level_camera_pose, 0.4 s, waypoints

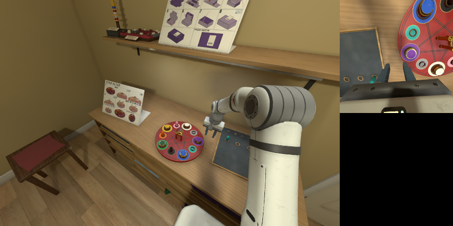R 261 619 503, -1 100 1, -88 -1 48, 36. Base. Camera 743, 0 65 76, 100 0 0
R565655376499600501412499548036 B500500500

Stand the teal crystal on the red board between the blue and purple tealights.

R604662385500600501412500548036
